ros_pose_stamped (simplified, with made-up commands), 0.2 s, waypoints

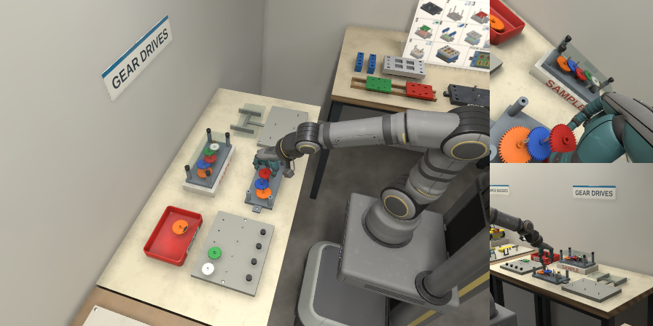R 447 15 79, 1 0 -100, 97 -25 1, 19, tips 13 17 104, 13 60 105, 6 37 53. Base. Camera 317 586 791, 21 -62 -75, -95 -31 -1
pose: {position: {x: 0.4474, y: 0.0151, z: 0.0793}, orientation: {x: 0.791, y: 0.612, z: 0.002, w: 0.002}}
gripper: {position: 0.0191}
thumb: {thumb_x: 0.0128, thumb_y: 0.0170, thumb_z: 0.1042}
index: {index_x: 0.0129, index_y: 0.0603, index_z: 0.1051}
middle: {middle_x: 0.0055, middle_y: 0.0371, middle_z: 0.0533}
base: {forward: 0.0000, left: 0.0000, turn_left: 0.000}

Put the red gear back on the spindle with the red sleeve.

pose: {position: {x: 0.4418, y: -0.0021, z: 0.0682}, orientation: {x: 0.788, y: 0.615, z: 0.002, w: 0.004}}
gripper: {position: 0.0048}
thumb: {thumb_x: 0.0138, thumb_y: 0.0331, thumb_z: 0.1003}
index: {index_x: 0.0148, index_y: 0.0440, index_z: 0.1010}
middle: {middle_x: 0.0055, middle_y: 0.0371, middle_z: 0.0532}
base: {forward: -0.0001, left: 0.0000, turn_left: 0.000}
